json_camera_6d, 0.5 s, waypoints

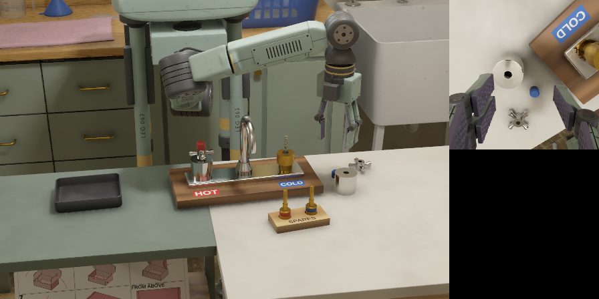R 253 -33 1662, 2 90 43, -84 -22 49, 63. Camera 838, -2 -90 -44
{"arm": {"position": [0.253, -0.033, 1.662], "rotation": [-0.540, 0.373, -0.754, -0.841, -0.219, 0.494], "gripper": 0.063}}

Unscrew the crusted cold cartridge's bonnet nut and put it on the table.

{"arm": {"position": [0.172, -0.060, 1.678], "rotation": [-0.806, 0.266, -0.529, -0.592, -0.338, 0.732], "gripper": 0.063}}
